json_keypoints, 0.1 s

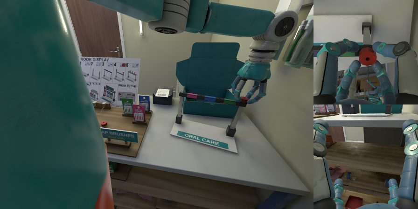R 301 -62 815, 48 88 5, 62 -30 -73, 126, tips 0 -73 123, 72 0 123, 0 72 123, -72 0 123. L 594 222 1034, 0 0 -100, 98 -18 0, 31, tips 0 23 123, 23 0 122, 0 -21 121, -22 0 122. Base. Head 57 30. Camera 125 76 1227, 47 73 -50, 84 -54 0
{"right": {"points": [243.7, -167.1, 808.5, 256.1, -40.5, 868.0, 346.5, -83.6, 761.6], "thumb": [0.0, -72.6, 123.2], "index": [72.4, 0.0, 123.3], "middle": [0.0, 72.4, 123.2], "ring": [-72.4, 0.0, 123.3]}, "left": {"points": [594.0, 222.5, 1154.1, 619.2, 217.5, 1034.2, 569.1, 226.5, 1034.0], "thumb": [0.0, 23.3, 122.7], "index": [22.8, 0.0, 122.4], "middle": [0.0, -20.9, 121.4], "ring": [-22.1, 0.0, 122.1]}, "base": [0.0, 0.0, 0.000], "head": [0.998, 0.527]}

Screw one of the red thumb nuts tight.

{"right": {"points": [243.8, -167.1, 808.4, 256.2, -40.5, 868.0, 346.6, -83.6, 761.6], "index": [72.3, 0.0, 123.3], "middle": [0.0, 72.3, 123.3]}, "left": {"points": [593.5, 222.7, 1163.9, 618.9, 217.6, 1043.9, 568.6, 226.6, 1043.8], "thumb": [0.0, 22.7, 122.1], "index": [22.7, 0.0, 122.0], "middle": [0.0, -21.3, 121.4], "ring": [-21.6, 0.0, 122.0]}, "head": [0.996, 0.527]}
